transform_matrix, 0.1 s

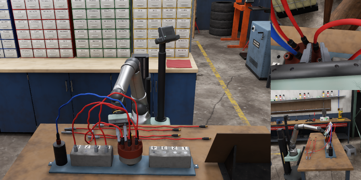R 703 -72 170, 75 14 -64, 18 -98 0, 21. Base. Camera 1818 38 917, -91 -4 -41, -3 100 -2
matrix: 0.633 0.178 0.754 0.703 0.115 -0.984 0.136 -0.072 0.766 0.000 -0.643 0.170; gripper: 0.021
base: 0.000 0.000 0.000

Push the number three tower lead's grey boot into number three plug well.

matrix: 0.632 0.178 0.754 0.698 0.114 -0.984 0.136 -0.072 0.766 0.000 -0.643 0.175
